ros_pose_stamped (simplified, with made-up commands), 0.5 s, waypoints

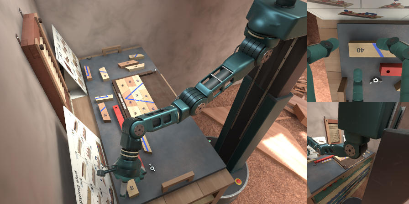R 723 196 115, 15 6 -99, -48 -87 -13, 71, tips 0 -44 153, 38 22 153, -38 22 153. Base. Camera 748 512 872, -27 -64 -72, -93 38 1
pose: {position: {x: 0.7231, y: 0.1965, z: 0.1155}, orientation: {x: -0.964, y: 0.253, z: -0.065, w: 0.049}}
gripper: {position: 0.0711}
thumb: {thumb_x: 0.0000, thumb_y: -0.0443, thumb_z: 0.1525}
index: {index_x: 0.0379, index_y: 0.0219, index_z: 0.1529}
middle: {middle_x: -0.0377, middle_y: 0.0218, middle_z: 0.1525}
base: {forward: 0.0000, left: 0.0000, turn_left: 0.000}

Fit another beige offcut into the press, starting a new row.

pose: {position: {x: 0.7146, y: 0.1692, z: 0.0810}, orientation: {x: -0.967, y: 0.242, z: -0.067, w: 0.050}}
gripper: {position: 0.0706}
thumb: {thumb_x: 0.0000, thumb_y: -0.0442, thumb_z: 0.1525}
index: {index_x: 0.0384, index_y: 0.0216, index_z: 0.1529}
middle: {middle_x: -0.0377, middle_y: 0.0214, middle_z: 0.1517}
base: {forward: -0.0001, left: 0.0000, turn_left: 0.000}
